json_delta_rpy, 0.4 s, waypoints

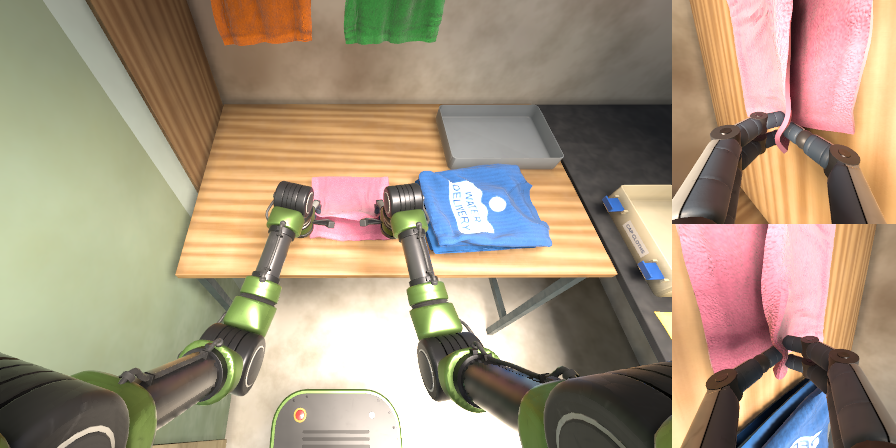R 645 -134 67, 70 10 -71, 70 11 71, 0, tips 0 -9 144, 12 7 144, -12 7 143. L 646 66 68, 68 -18 -71, -68 18 -71, 0, tips 0 7 143, 12 -7 144, -12 -7 144. Base. Head 0 57. Camera 104 0 860, 54 0 -84, 0 -100 0

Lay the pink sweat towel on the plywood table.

{"right": {"position": {"x": -9.9, "y": -3.1, "z": -6.0}, "rotation": {"roll": 0.0, "pitch": 1.6, "yaw": 0.0}, "thumb": {"thumb_x": 0.0, "thumb_y": 17.5, "thumb_z": -9.8}, "index": {"index_x": 0.0, "index_y": -11.6, "index_z": -4.9}, "middle": {"middle_x": 0.0, "middle_y": -10.6, "middle_z": -4.6}}, "left": {"position": {"x": -8.5, "y": -1.1, "z": -5.9}, "rotation": {"roll": 0.5, "pitch": 1.6, "yaw": -0.5}, "thumb": {"thumb_x": 0.0, "thumb_y": -15.4, "thumb_z": -8.8}, "index": {"index_x": 0.0, "index_y": 12.2, "index_z": -5.8}, "middle": {"middle_x": 0.0, "middle_y": 12.4, "middle_z": -5.8}}, "base": {"forward": 0.0, "left": 0.1, "turn_left": 0.0}}
